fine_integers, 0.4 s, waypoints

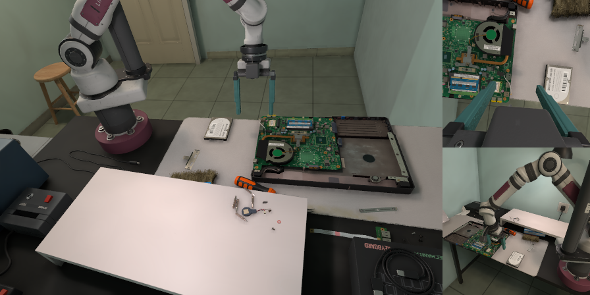R 106 405 71, 26 -11 -96, -37 -93 1, 80. Camera 688 275 513, -72 2 -69, 17 98 -14
10596,40543,7052,29957,-5650,4295,8000

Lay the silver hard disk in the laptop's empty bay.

10305,38711,7061,30600,-152,2739,8000
